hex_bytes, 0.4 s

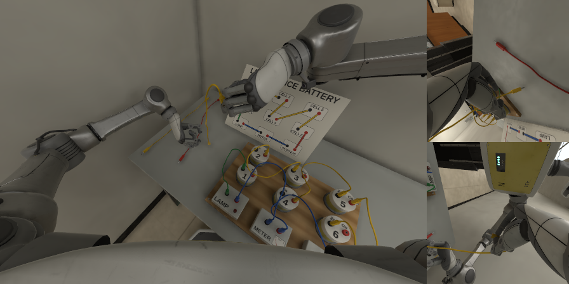R 25 239 291, -78 53 32, -38 0 -93, 0, tips 18 40 123, 19 61 124, 7 48 72, -11 45 64. L -55 526 411, 88 45 15, 11 -50 86, 13, tips 16 -30 122, 18 -71 124, 7 -47 80, -11 -44 71. Base. Camera 618, 0 81 59, 100 0 0

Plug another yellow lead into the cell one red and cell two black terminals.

800800800800800800FFF80080080080080080080080080080080080096C726A2E8687C1747E06800800800800800800800800800800800800800800800
